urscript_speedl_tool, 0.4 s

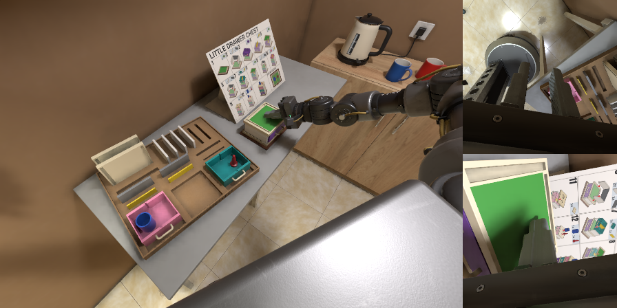R 143 550 618, -72 51 48, -43 -86 27, 0. L -496 295 81, 0 100 0, 9 0 100, 26. Base. Camera 642, 0 79 61, 100 0 0

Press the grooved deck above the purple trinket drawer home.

speedl(in_tool([-0.030, 0.037, -0.046, -0.18, 0.00, 0.00]), a=5) # right
rq_move(202) # right
speedl(in_tool([0.000, 0.000, 0.000, 0.00, 0.00, 0.00]), a=5) # left
rq_move(195) # left
set_base([0.000, 0.000, 0.002])
